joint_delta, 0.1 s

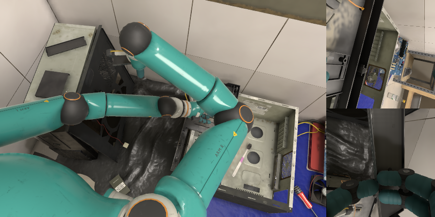R joints 108 48 -42 114 59 -102 52, 616 -44 522, 36 17 -92, 84 36 40, 0, tips 0 -11 131, 12 4 129, -12 5 129. L joints 106 -1 -75 38 -127 8 6, 623 -342 302, 37 -80 -47, 20 -42 89, 126, tips 0 75 145, 12 -74 146, -12 -74 147. Torso joints 17. Camera 205 -245 1163, 39 12 -91, 29 -96 0

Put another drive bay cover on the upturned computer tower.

R534426467444485505483500t500505496i500497499m500497499 Li500500500m500499499
